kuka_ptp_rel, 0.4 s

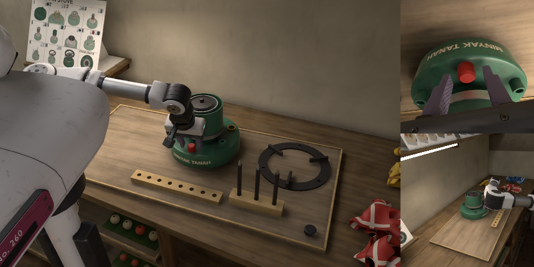R joints -37 104 89 126 98 81 91, 662 -180 97, 34 -1 -94, 4 100 0, 46. Torso joints 559. Base. Camera -163 -446 779, 77 22 -60, 23 -97 -5

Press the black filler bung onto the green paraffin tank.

PTP_REL {A1 0.12, A2 1.46, A3 -4.11, A4 2.12, A5 -3.37, A6 2.69, A7 -2.05}
SET_torso({t1 0.9})
